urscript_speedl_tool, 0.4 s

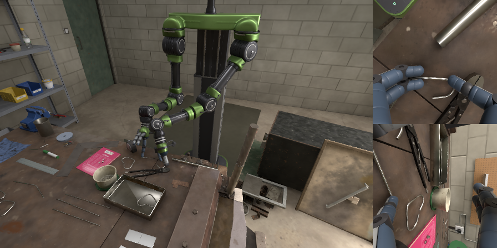R -270 705 810, -13 35 -93, -5 -94 -35, 126, tips 0 -75 146, 12 74 147, -12 74 147. L -131 789 782, 3 100 0, 42 -1 -91, 36, tips 0 28 128, 12 -25 130, -12 -24 129. Camera 1628, 0 55 84, 100 0 0

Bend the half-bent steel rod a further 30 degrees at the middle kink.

speedl(in_tool([0.006, 0.004, 0.018, 0.01, 0.08, -0.04]), a=5) # right
rq_move(0) # right
set_thumb([0.000, 0.000, 0.000]) # right
set_index([0.000, 0.000, 0.000]) # right
set_middle([0.000, 0.000, 0.000]) # right
speedl(in_tool([0.000, -0.002, 0.006, 0.01, 0.00, 0.08]), a=5) # left
rq_move(178) # left
set_thumb([0.000, 0.000, 0.000]) # left
set_index([0.000, 0.004, 0.000]) # left
set_middle([0.000, 0.000, 0.000]) # left
